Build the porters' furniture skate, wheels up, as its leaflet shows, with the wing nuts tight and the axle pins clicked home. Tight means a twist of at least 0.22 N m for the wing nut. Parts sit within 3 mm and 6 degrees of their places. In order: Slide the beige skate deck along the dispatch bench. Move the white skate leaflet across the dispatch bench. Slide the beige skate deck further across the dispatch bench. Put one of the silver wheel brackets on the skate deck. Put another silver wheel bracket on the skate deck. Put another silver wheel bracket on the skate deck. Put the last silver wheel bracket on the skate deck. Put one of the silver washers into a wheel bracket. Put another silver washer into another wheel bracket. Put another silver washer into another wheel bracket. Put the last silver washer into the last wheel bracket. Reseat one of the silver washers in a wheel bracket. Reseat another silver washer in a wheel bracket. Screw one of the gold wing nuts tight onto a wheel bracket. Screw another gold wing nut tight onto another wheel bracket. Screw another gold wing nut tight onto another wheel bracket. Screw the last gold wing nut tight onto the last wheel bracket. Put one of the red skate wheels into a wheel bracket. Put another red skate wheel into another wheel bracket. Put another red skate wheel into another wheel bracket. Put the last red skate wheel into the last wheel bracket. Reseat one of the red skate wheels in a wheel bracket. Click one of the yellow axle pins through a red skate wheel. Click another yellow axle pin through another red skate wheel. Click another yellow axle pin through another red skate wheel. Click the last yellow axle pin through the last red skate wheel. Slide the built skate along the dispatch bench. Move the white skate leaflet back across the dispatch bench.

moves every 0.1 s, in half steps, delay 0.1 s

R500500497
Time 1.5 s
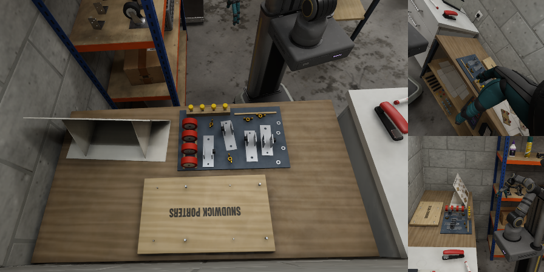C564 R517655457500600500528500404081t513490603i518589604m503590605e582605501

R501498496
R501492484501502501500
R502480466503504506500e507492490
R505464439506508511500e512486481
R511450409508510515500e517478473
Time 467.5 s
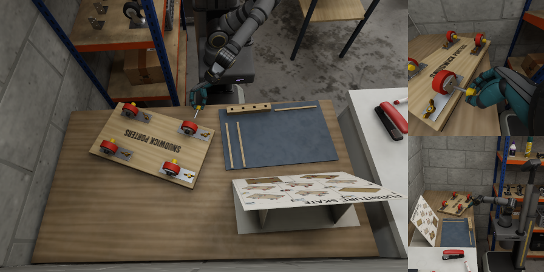C564 R480704380494570428408525531015t513525605i520553605m505551605e552652470

R490516493
hold
hold
hold
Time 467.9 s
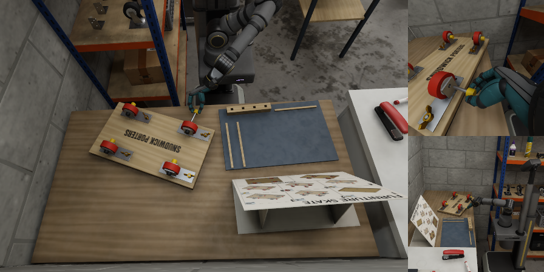C564 R479706379493569428409525533015t513525605i520553605m505551605e553653468

R497500501498490512500
R496498500497482523500
R496498498497482523500
R496498495
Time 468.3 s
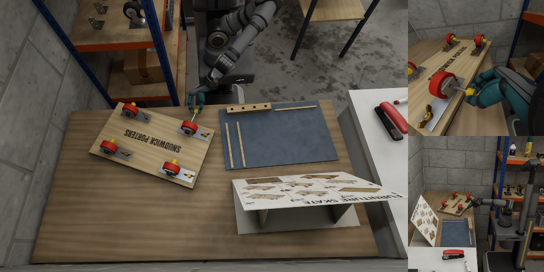C564 R479706379492567426405517527015t513525605i520553605m505551605e554654470

R496500491
R496500491t499506498i500498500
R495500488
R495500488
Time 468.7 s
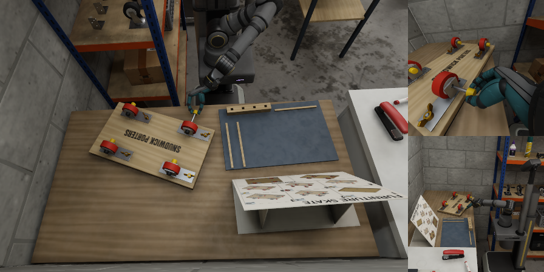C564 R478706378491567426404515524015t513525604i520553605m505551605e554654469

R495500488
R494502490
R496502491
R495502488t502506499
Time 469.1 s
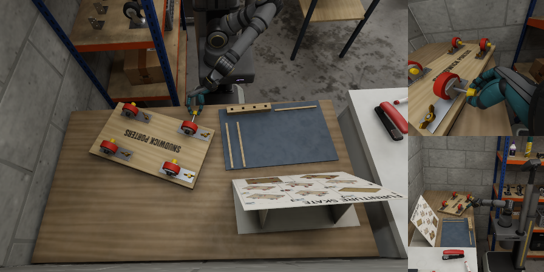C564 R478706377491567426404515524015t511525604i520553605m505551605e554654468

hold
hold
Ri499496499
hold
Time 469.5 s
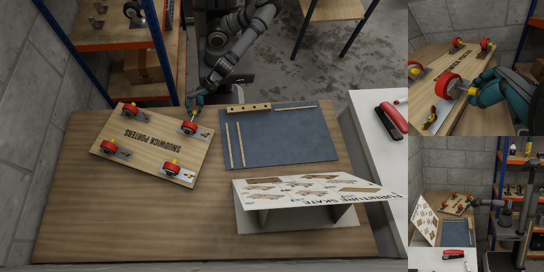C564 R477706376491566426404515524013t513526604i520553605m505550605e553654466

hold
R500500504
R502500513
R504500518
R506500519
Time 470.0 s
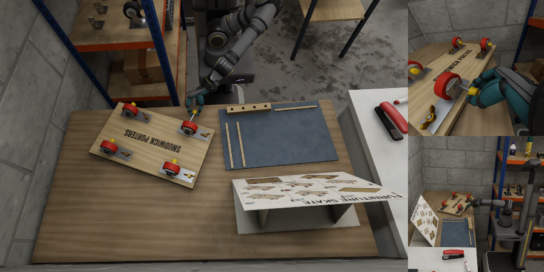C564 R478706377491566426404515524012t513527604i520552605m505550605e554654468

R504500514t501505499i500497499
hold
hold
hold
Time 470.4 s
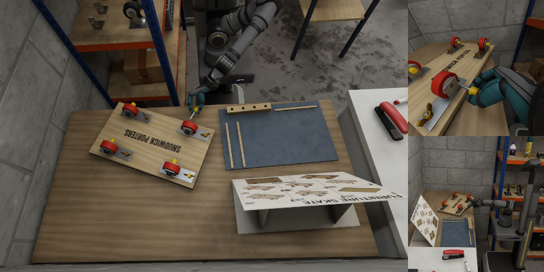C564 R479706379491566426404515524011t513527604i520552605m505550605e554654470

hold
R500500500513500493500
R500500500525500486500
R498500499535500480500
R498500499540500476500
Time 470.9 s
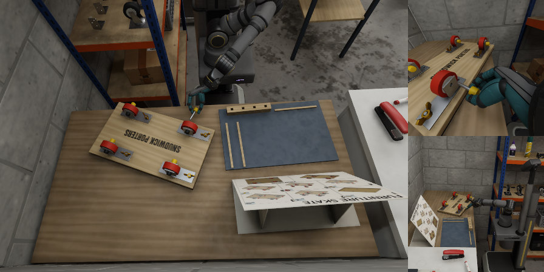C564 R479706379493570429404516525011t513527604i520552605m505550605e553653469

R498500499543500475500
R498500499540500476500
R498498499530500482500
hold
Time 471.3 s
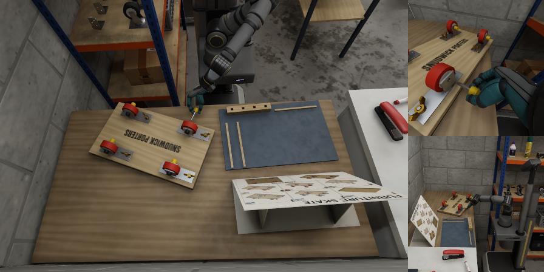C564 R479707380502584445407522529011t513527604i520552605m505550605e547648463

R500498500
hold
hold
hold
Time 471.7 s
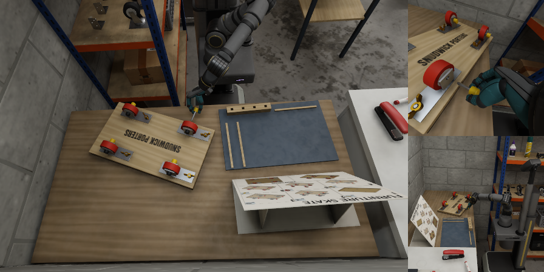C564 R479707380506587452408524531011t513527604i520552605m505550605e544646461

R499500497494496508500
R499502497487494516500
R500504496482490525500
R499504497479490527500
R498506495479490527500
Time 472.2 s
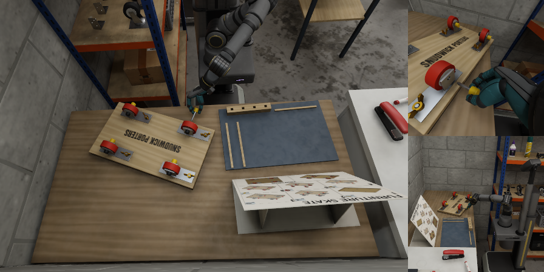C564 R479707380501585447405518527011t513527604i520552605m505550605e548649464

R498504495479490527500
R498506495479488527500
R500506496479488527500
R497506496478488529500
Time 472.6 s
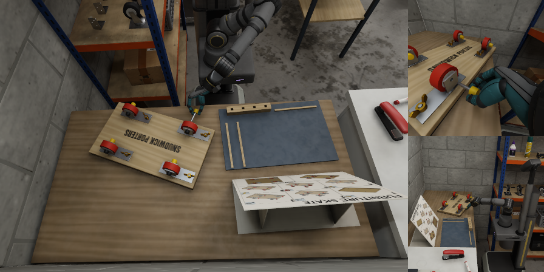C564 R479708378493578437402507520011t513527604i520552605m505550605e553654467

R497504496479490527500
R497504496485492519500
R499502497492496511500
hold
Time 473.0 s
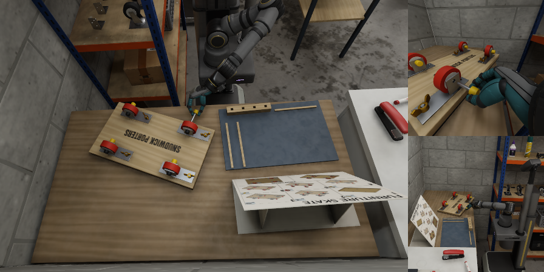C564 R479708378487570430401495514011t513527604i520552605m505550605e558659469

hold
hold
hold
hold
R499496497506500497500
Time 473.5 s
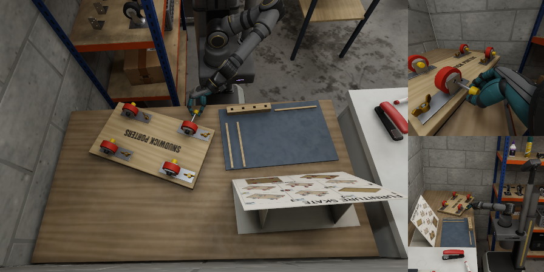C564 R479708378486569429401494514011t513527604i520552605m505550605e558660469

R497490496511502492500
R497490494511502492500
R495492493
R496496491504500497500
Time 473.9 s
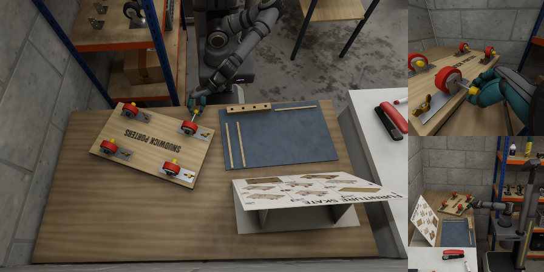C564 R479708377487572432401496515011t513527604i520552605m505550605e557658468

R496500491
R496500491
R497500489t500504499i499496499m500499500
R497500489
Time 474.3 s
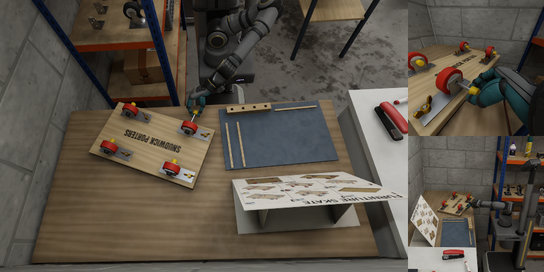C564 R478707376488573433401497515011t513527604i520552605m505550605e556657467

R496500491
R495500493
hold
hold
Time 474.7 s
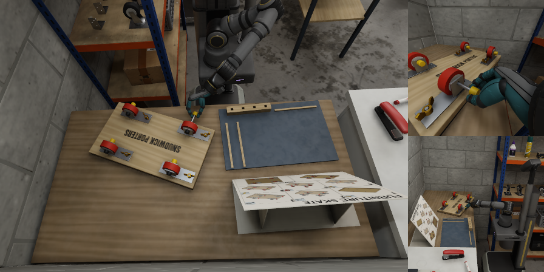C564 R478707375488573433401497515011t513527604i520551605m505550605e555657465

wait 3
R500500500501500498500
R501500498503500499500
R499500497
R498500495
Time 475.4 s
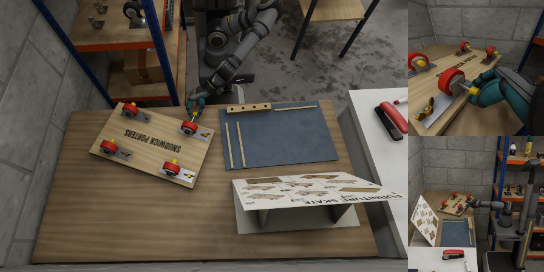C564 R478707375488574433401497515011t513527604i520551605m505550605e555657465

R497500494
R496500491
hold
hold
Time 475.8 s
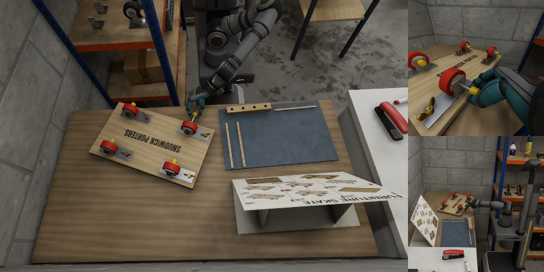C564 R478707374488574434401497515011t513527604i520551605m505550605e555657464

hold
R498500499
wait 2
R497500496
R495500493
R494500490
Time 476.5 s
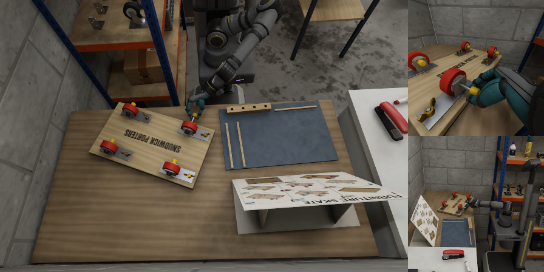C564 R477707373488574434401497515011t513527604i520551605m505550605e555657463

R493500487497500501500
R494502486
R494502486496500500500
R495502488
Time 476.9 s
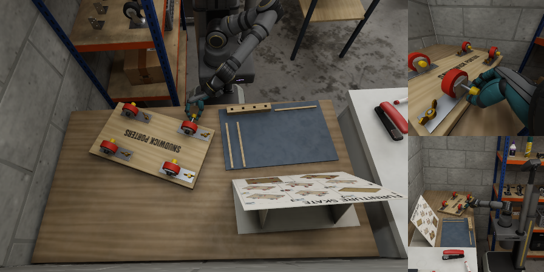C564 R477707372488573433401497515010t513527604i520551605m505550605e554657462

R496500491t501503500i500498500m500498500
hold
hold
Rt501503499i500497499m500498499
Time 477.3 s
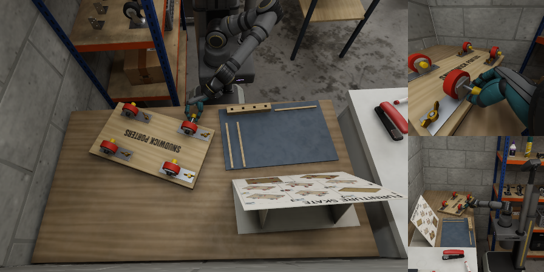C564 R476708371488573432401497515008t513528604i520550605m505548605e554657461

hold
Rm500499500
Rt500501500i500499500m500500501
R498498499500498500500t500499500i500501500m500501500
Rt500499500i500502500m500502500
R498500499500500500500t500498500i500502500m500503500
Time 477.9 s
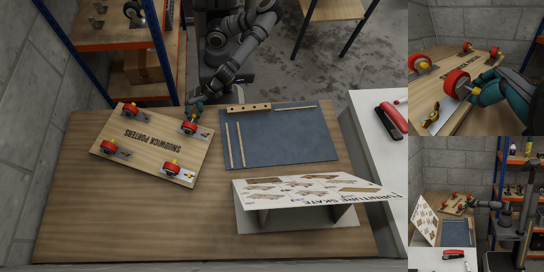C564 R476708370488572432401497515009t512527604i520551605m505547605e554657461

Rt500497500i500503500m500504500
R497500501t500494500i500506500m500508500
Rt500490500i500510500m500512500
R496500503m500510500
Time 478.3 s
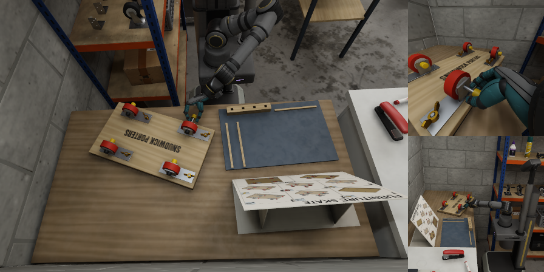C564 R476708370488572432401497515023t512521604i520558605m505556605e554657461

R501500512
R504500522m500503500
R508498531
R511498535
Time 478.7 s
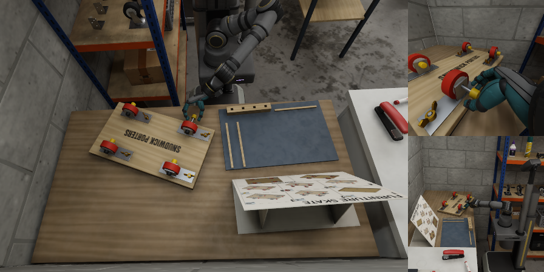C564 R476708372488572432401497515034t512516604i520563605m505562605e554657462

R511498535
R509498534t501500500
R508498524
hold
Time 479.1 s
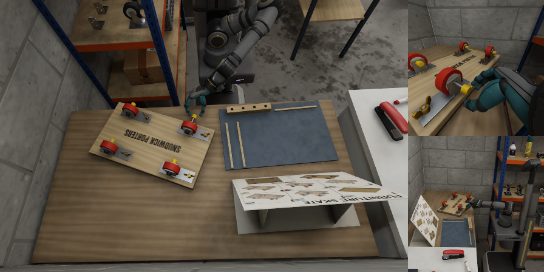C564 R478707378488572432401497515034t512516604i520563605m505563605e556657467

R502500505
hold
hold
hold
R486498501500510500500t500502500i500498500m500498500
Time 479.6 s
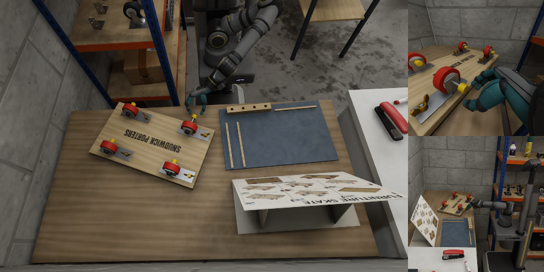C564 R479707379488572432401497515034t513516604i520563605m505563605e556657470

R474496502500518500500t500505500i500497500e506514476
R465494497500522500500t500502500i500498500e506518467
R466494491502520501500t500506499i500497499m500498499e502514462
R473494483500514500500t500499500i500501500m501500500
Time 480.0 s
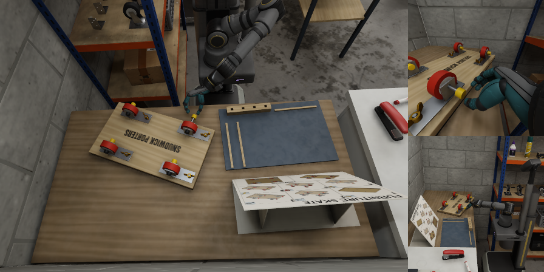C564 R475707379483572433403497523029t513519604i520560605m505561605e557659467

R480496478i500501500
R484496474500504500500
R487498468
R487500464t505499501
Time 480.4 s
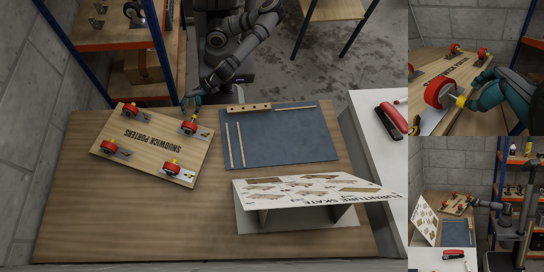C564 R472706376479573434404497527031t508518604i520561605m506561605e556660461

R487502464t507500501
R487502464t509501501
R487504459t513501501
Rt517502501
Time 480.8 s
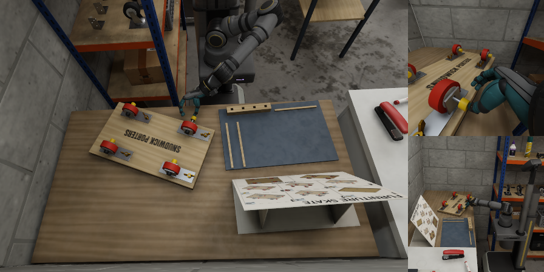C564 R471705374480573435404497527032t501516603i520561605m506561605e555659459

Rt521504502
Rt524505502
Rt524506501
Rt521506499
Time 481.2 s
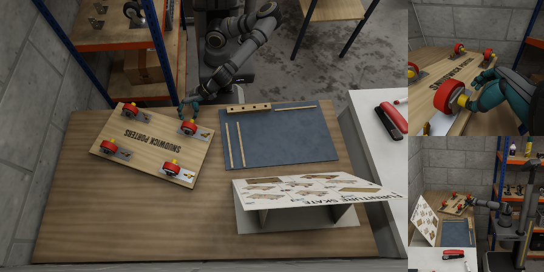C564 R470706371480573435404497526032t509516605i520561605m506561605e554660456

Rt520506499
R496496495t520503498i500503500m499503500
R497494514498502499500t520497499i500509500m499509500
R494492537499504497500t521490498i500514500m500514500
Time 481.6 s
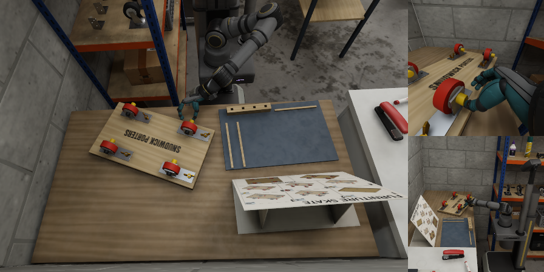C564 R470706371479573435404497527038t512514605i520564605m505564605e554660456

R475492557503506495500t521483498i500517500m500516500
R453498568508508493500t515480497i500517500m500517500
R431510566511508492500t496481498i500514499m500515500
R422516558514508491500t487490500
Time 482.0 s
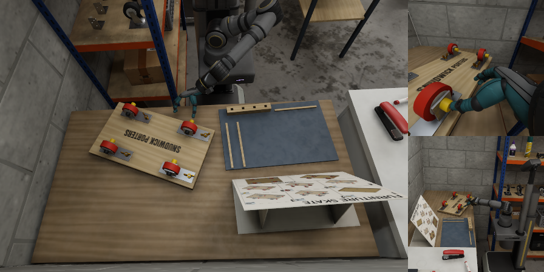C564 R465706380479575437404498530081t531492603i520586605m505585605e553656459

R416524548514508491500t486497501
R413528540514508491500t489501501
R412530535512508490500t493501500
R413532533511508492500
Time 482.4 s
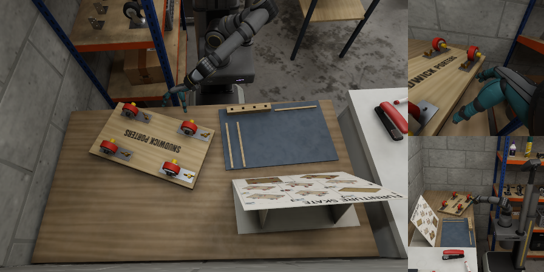C564 R453710387481580444406501533081t515489603i520589604m505589605e545650454

R413532533511508492500t498501500
R417532529511508492500
R427532514510506494500
R443532497507504495500
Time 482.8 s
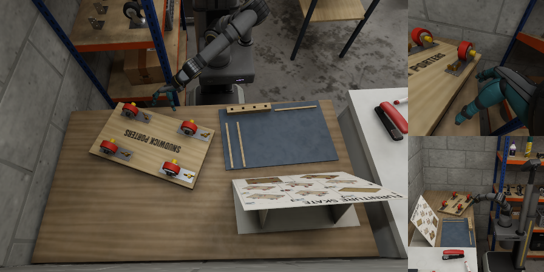C564 R441714392482584448407502537081t513489603i520589604m505589605e537646449

R463524492
hold
hold
hold
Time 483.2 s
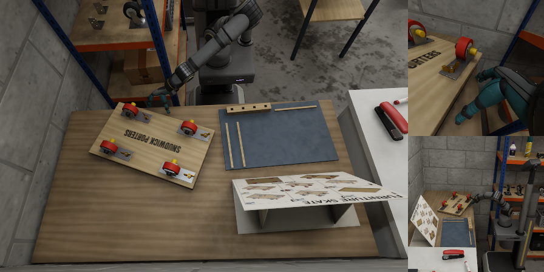C564 R436718391483585451408503538081t513489603i520589604m505589605e530646443

hold
hold
R493500483
R489500465
R486500445497496501500
